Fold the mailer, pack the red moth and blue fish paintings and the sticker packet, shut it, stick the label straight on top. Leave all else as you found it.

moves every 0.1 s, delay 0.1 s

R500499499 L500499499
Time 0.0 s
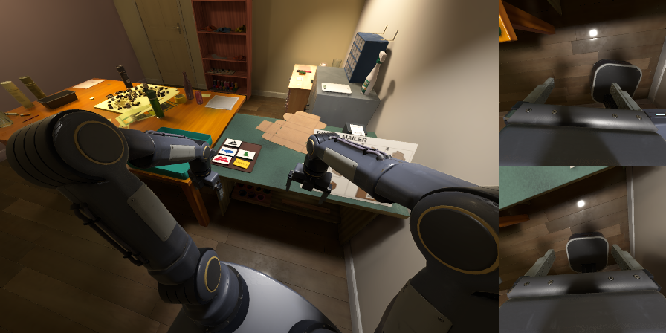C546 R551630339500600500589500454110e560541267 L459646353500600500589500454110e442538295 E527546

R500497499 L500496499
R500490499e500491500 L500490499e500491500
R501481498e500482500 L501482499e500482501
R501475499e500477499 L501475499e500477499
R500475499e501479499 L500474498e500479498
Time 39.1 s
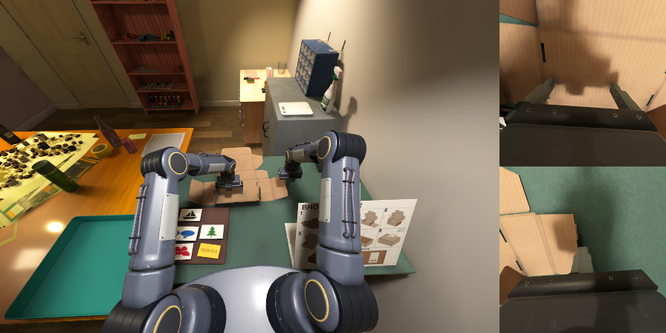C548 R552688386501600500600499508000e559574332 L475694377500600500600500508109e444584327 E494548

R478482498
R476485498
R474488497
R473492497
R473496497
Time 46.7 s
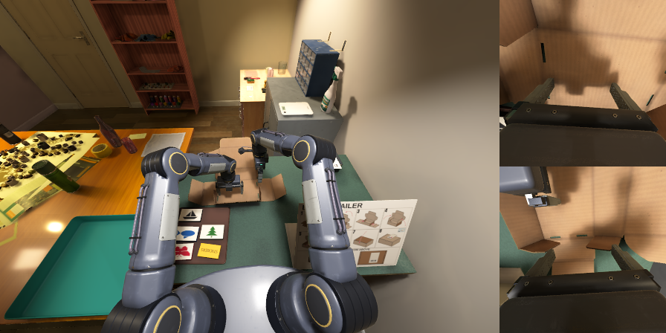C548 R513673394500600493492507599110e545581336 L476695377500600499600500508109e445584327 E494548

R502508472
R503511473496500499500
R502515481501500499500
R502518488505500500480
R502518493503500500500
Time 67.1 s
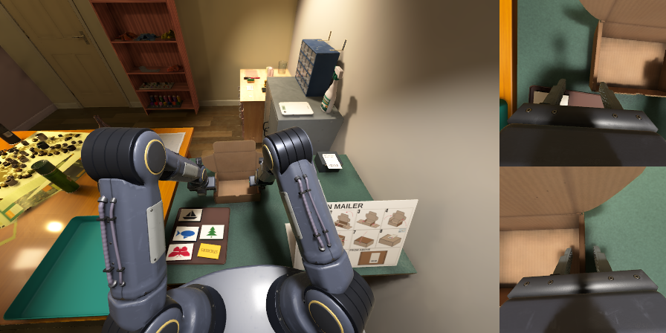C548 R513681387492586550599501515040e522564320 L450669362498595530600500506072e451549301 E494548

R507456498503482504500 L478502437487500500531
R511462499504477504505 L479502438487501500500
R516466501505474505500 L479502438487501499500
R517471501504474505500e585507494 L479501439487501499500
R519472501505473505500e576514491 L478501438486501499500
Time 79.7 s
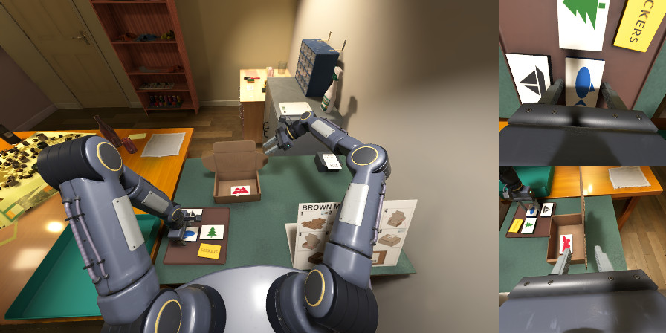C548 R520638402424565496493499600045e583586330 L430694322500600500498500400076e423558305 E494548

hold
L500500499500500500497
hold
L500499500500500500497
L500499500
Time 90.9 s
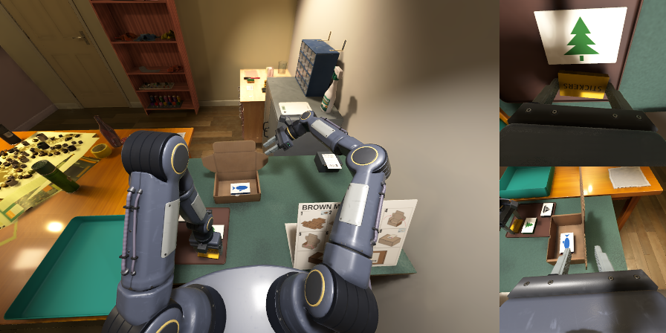C548 R520638402424565496493499600045e583586330 L458693304498599486599500488088e457556308 E494548

L509461521500497500500
L516475538500496500500
L520485548500496500500
L521490551500497500500
L520493550500497500500
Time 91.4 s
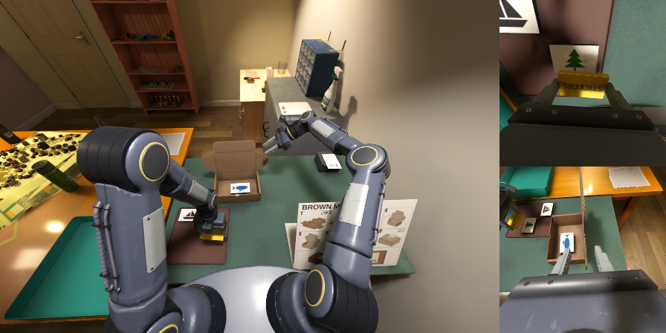C548 R520638402424565496493499600045e583586330 L465677319499599486600500494088e455547297 E494548

L521493550500497500500
L520493551500497500500
L521493552501496500500
L521493551501496499500
L520492550501497499500
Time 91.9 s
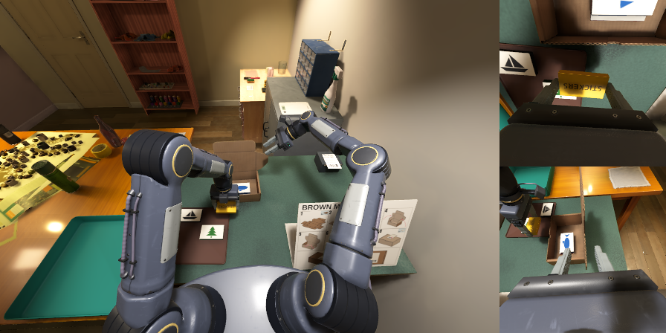C548 R520638402424565496493499600045e583586329 L476673347499599486600501500088e461555306 E494548

L520492552501497500500
L520495549501496500500
L517507541
L512519530501498500500
L506516516
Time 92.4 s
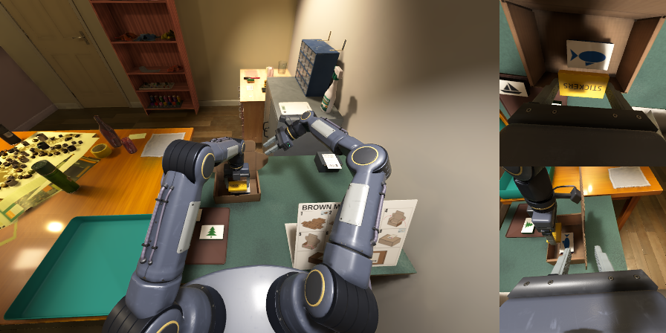C548 R520638402424565496493498600045e583586329 L488673374500599486600501506088e469575320 E494548

hold
hold
hold
hold
hold
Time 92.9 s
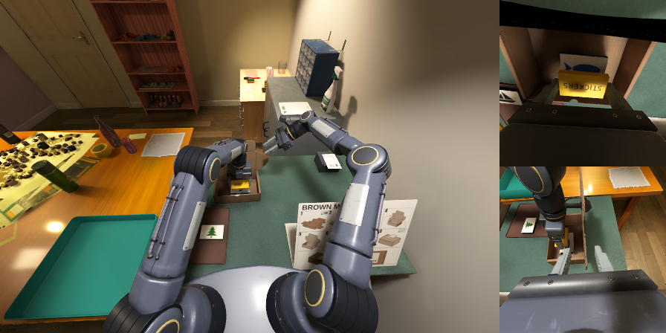C548 R520638402424565496493499600045e583585329 L489676377500599486600501507088e469577320 E494548

L498499499
hold
hold
L499499499
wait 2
L499512499
L499524499
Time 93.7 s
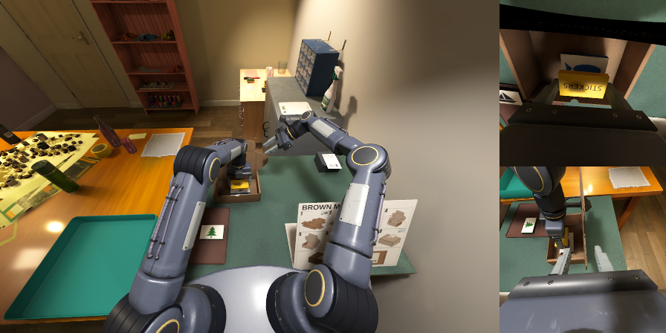C548 R520638402424565496493499600045e583586329 L489676377500599486600501507088e469577320 E494548

L499525499
L500515499500500499500
L500507499
L499501499500500500509
hold
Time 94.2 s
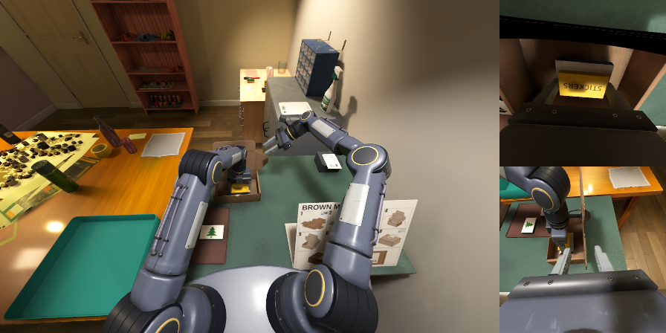C548 R520638402424565496493499600045e583586329 L489686377501599486600500507088e469583323 E494548

hold
hold
hold
hold
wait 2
L499478499504505498500
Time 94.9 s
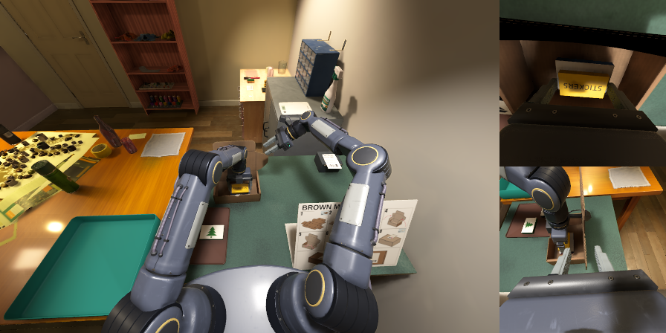C548 R520638402424565496493499600045e583586329 L489685377501599486600500507097e469583323 E494548

L496457498509510495500
L482456498513515493500
L466470499514517493500
L455481501514518492500
L451488502514518492495
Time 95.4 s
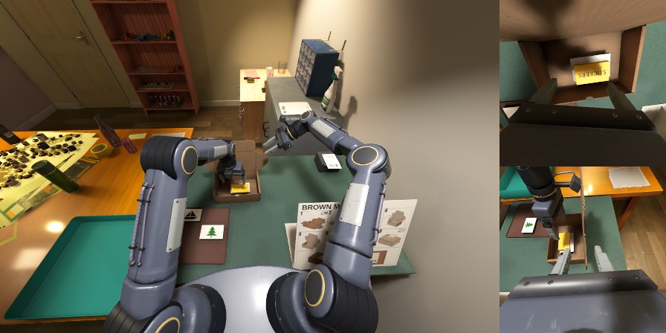C548 R520638402424565496493499600045e583586329 L476668378512599507597490479097e452562313 E494548

L450492501514517493500
R498500498 L451492501514517493500
R489508498 L449491501514518492500
R478517498 L449491501514518492495
R473522497 L450491501514518492500
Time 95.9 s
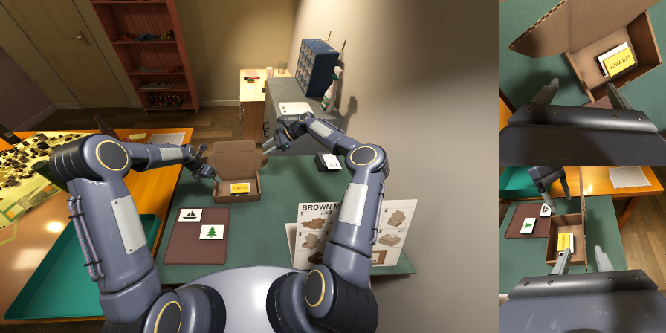C548 R517640402424565496493499600045e583586330 L452664379529593523585486449087e426559307 E494548

R474521497 L452490504515518492495
R474521497 L460489516516519492500e454528490
R476520497501501500495 L469488530516520492495
R487512497502501500500 L480488542515519492500
R496503496503500500500 L488488547515518492495
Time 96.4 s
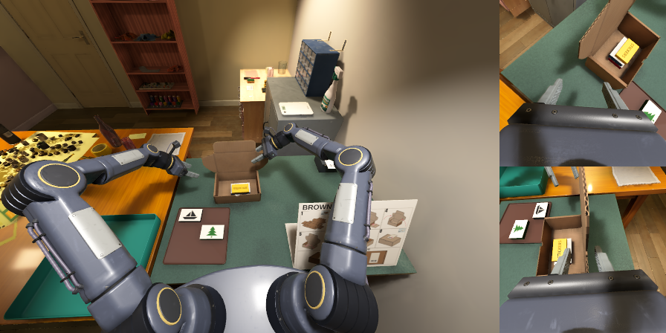C548 R503652401424565497494498600045e578591334 L431658389553578533559494420077e399571300 E494548

R501499497503500501495 L494490542513515493500
R501499497502500501495 L495491536511512495495
R501499497502500500495 L496491530509510496500
R501499498502500500495 L497494518506506497500
R501499498501500500495
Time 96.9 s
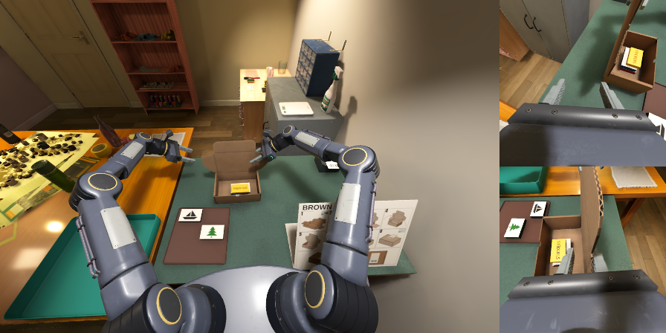C548 R503652400424564500494493600030e580590332 L428654409569565532537506407067e399595313 E494548

R500499498500500500495
R500499499500500500495
R500499499500500500495 L500499499500500500497
R500499499500500500495
R500499499500500500495 L501499499
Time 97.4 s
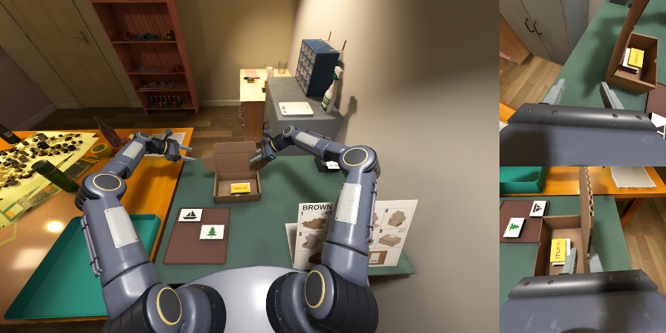C548 R503652400424564500494493600018e580590332 L427653409570564533537507407067e400598314 E494548

R501499498500500500495
R501499498500500500495
R500499499500500500497
R500499499500500500497
hold
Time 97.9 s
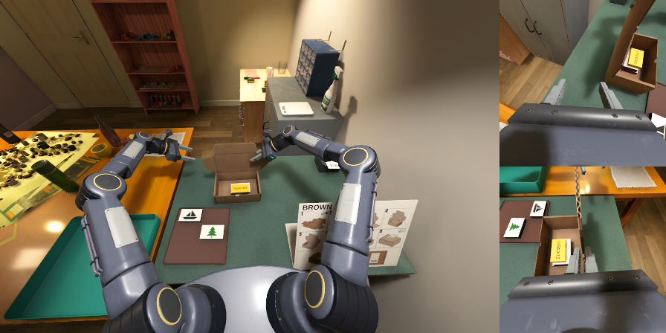C548 R503652400424565500494493600005e580589332 L428653409570564533537507407064e400598315 E494548

R501500499500500500497
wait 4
R500500499500500500505
hold
L502499499
L502499498
